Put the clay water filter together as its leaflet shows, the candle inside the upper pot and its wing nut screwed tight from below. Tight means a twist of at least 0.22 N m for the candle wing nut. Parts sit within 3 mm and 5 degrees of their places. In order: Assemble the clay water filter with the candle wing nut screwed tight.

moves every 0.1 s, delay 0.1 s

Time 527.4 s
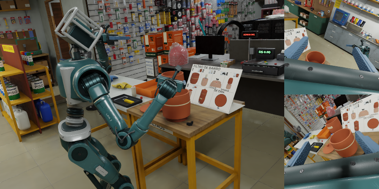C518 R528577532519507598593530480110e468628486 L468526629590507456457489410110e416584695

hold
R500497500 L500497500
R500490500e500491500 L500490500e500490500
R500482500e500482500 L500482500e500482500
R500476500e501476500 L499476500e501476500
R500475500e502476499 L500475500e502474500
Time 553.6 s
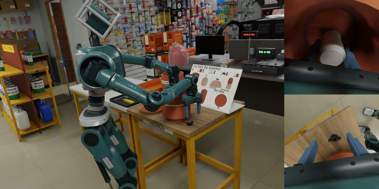C518 R558643565500600500408500461072e502596514 L538638603500600499405500530053e503576670

hold
hold
L500502500500500500513
hold
L500502500
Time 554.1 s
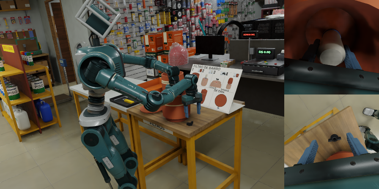C518 R558644565500600500408500461072e502596514 L538639603500600499405500530065e503577669

hold
hold
hold
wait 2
L500498500
L500489500
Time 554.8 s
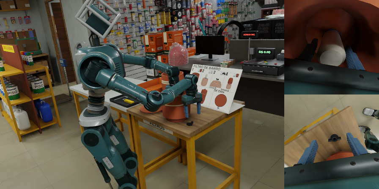C518 R558643565500600500408500461072e502596514 L538639603500600499405500530066e503577669

L500477500
L500462500
L499450500
L493447502500500501500
L485452506501500502500
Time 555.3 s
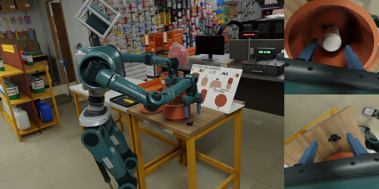C518 R558643565500600500408500461072e502596514 L537619603500600499405500530066e505568671

L469472513502501503500
L457489517502501504500
L458501516
L469502512501500503500
L484502506
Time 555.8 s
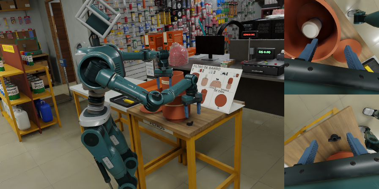C518 R557643565500600500408500461072e502596514 L520611610495600501405495531066e500566680

hold
L499501500
hold
L499502500500500500474
L499509500
L498518499
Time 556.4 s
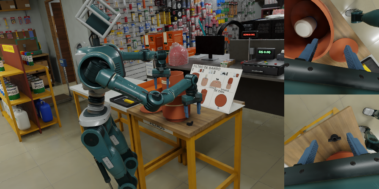C518 R558643565500600500408500461072e502596514 L518612610495600501405494531056e499566681

L497529500
L497536500
L498539501
L498537501
L498531501
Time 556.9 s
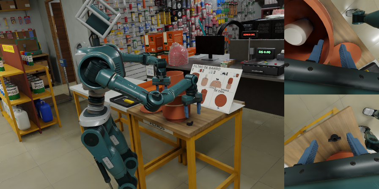C518 R558643565500600500408500461072e502596514 L517628610494600501405494531040e497574681

L499522500500500500500
L500511500
hold
L500500500
L500500500
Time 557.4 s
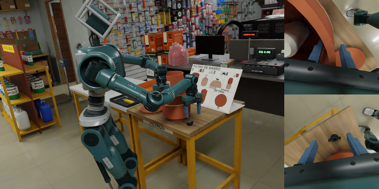C518 R558643565500600500408500461072e502596514 L516636610494600501405494531040e496577681

hold
hold
hold
L500501500
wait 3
L500500500500500500460
hold
hold
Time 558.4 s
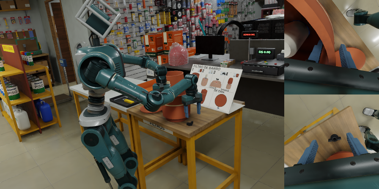C518 R558643565500600500408500461072e502596514 L516637610494600501405494531034e496577681

hold
hold
hold
hold
hold
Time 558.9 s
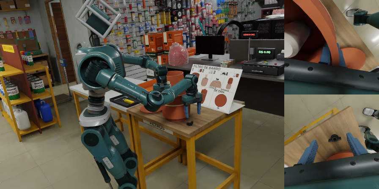C518 R558644565500600500408500461072e502596514 L517637610493600502405493531008e496577680

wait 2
R500500500500500500490 L498497500
L498492500
L498483501
R499499500 L498473501
L499465501
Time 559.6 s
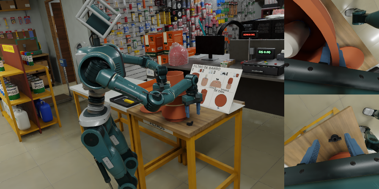C518 R558644565500600500408500461062e502596514 L515634611489599503406488531008e497576680

L498460502
L495454504
R499500500 L493455506
R498504503 L493458506
R496510507 L493461506e496480511
